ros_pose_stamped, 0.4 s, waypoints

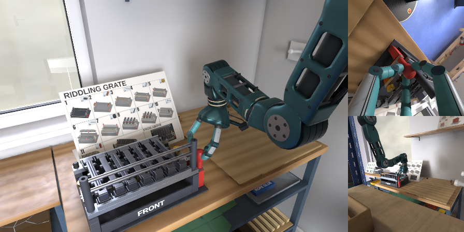R 358 141 126, -34 42 -84, -46 70 54, 23, tips 0 -15 150, 20 12 152, -19 11 152. Base. Camera -205 324 562, 87 -15 -46, -18 -98 -1
pose: {position: {x: 0.3580, y: 0.1412, z: 0.1258}, orientation: {x: 0.282, y: -0.917, z: -0.262, w: 0.106}}
gripper: {position: 0.0234}
thumb: {thumb_x: 0.0000, thumb_y: -0.0150, thumb_z: 0.1500}
index: {index_x: 0.0204, index_y: 0.0118, index_z: 0.1517}
middle: {middle_x: -0.0185, middle_y: 0.0107, middle_z: 0.1521}
base: {forward: 0.0000, left: 0.0000, turn_left: 0.000}

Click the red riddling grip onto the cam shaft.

pose: {position: {x: 0.3586, y: 0.1419, z: 0.1134}, orientation: {x: 0.280, y: -0.918, z: -0.260, w: 0.107}}
gripper: {position: 0.0057}
thumb: {thumb_x: 0.0000, thumb_y: -0.0049, thumb_z: 0.1442}
index: {index_x: -0.0015, index_y: -0.0012, index_z: 0.1397}
middle: {middle_x: 0.0035, middle_y: -0.0023, middle_z: 0.1391}
